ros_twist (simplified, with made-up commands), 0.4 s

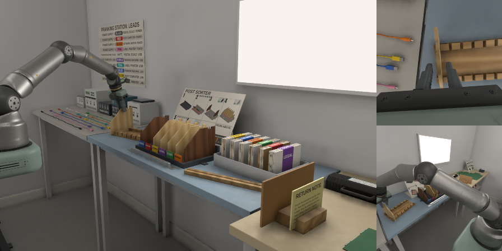R 687 371 940, 29 8 -95, 26 -97 0, 26. Base. Camera -130 -1314 1238, 60 78 -21, 79 -61 0

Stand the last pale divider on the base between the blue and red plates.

twist: {linear: {x: 0.000, y: 0.000, z: 0.000}, angular: {x: 0.00, y: 0.00, z: 0.00}}
gripper: {position: 0.000}
cmd_vel: {linear: {x: 0.000, y: 0.000}, angular: {z: 0.000}}
